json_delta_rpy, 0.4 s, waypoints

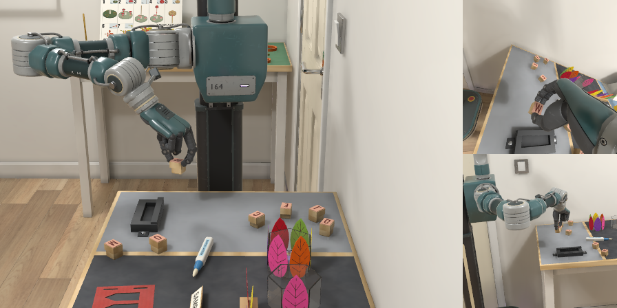R 404 -138 133, -10 5 -99, 46 89 0, 24, tips 16 29 124, 23 68 125, 7 68 125, -10 42 56, -22 42 51. Base. Camera 1804 -141 676, -93 9 -36, 9 100 0

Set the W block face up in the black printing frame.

{"arm": {"position": {"x": 10.0, "y": -65.1, "z": -46.3}, "rotation": {"roll": 0.3, "pitch": -0.1, "yaw": 19.3}, "grip": 0.10, "thumb": {"thumb_x": 1.0, "thumb_y": 18.0, "thumb_z": -6.0}, "index": {"index_x": -1.0, "index_y": -8.9, "index_z": -2.1}, "middle": {"middle_x": -0.4, "middle_y": -10.0, "middle_z": -3.3}, "ring": {"ring_x": -0.5, "ring_y": -0.5, "ring_z": 0.7}, "little": {"little_x": 0.5, "little_y": -0.4, "little_z": 0.2}}, "base": {"forward": -0.1, "left": 0.0, "turn_left": 0.0}}
